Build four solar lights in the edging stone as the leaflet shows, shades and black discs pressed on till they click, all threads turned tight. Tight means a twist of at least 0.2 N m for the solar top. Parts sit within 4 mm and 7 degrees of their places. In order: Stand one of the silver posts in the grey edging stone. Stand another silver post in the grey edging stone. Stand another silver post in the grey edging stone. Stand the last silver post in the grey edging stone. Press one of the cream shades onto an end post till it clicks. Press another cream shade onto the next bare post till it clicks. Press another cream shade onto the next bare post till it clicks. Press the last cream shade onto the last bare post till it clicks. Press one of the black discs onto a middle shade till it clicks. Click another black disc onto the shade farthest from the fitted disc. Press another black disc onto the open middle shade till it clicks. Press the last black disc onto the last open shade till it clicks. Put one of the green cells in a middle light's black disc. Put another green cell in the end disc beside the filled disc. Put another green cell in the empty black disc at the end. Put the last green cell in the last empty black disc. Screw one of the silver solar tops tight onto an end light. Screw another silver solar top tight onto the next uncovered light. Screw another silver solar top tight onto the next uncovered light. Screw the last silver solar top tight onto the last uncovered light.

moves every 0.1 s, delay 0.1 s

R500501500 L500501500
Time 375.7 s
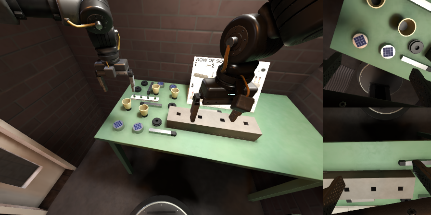C544 R538574305500600500400500498110e600500301 L453582354500600500600500502110e412504308

R502496497499500501500e506496493 L501503500500502500500
R504489491497501504500e515491483 L504505499500505499460
R507477484495502507500e528484467 L508509498501510498460
R511465477494503510500e536486459 L511512497501515498460
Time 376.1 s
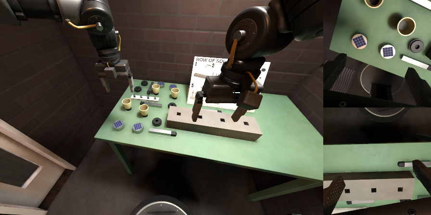C544 R540567301494600495400494500110e606497295 L455585353502600500600498492074e412504308

R513457473493504511500e539493459 L513516496502519498460
R513455473493504510500e535499464 L514517496502520497469
R511461478494503508500e526500472 L514517497501519497500
R507470484496502505500 L513517497501519497500
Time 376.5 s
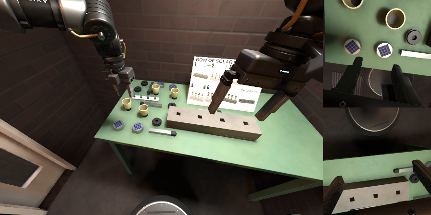C544 R544552292481598489402482505110e619495280 L460590352505600501595496469039e411507310

R504482491497501503500 L514517496502520497500
R502493496 L515517495502520497500
R500499499 L515517495502520497500
R499501500500500500500 L516517496502519497500
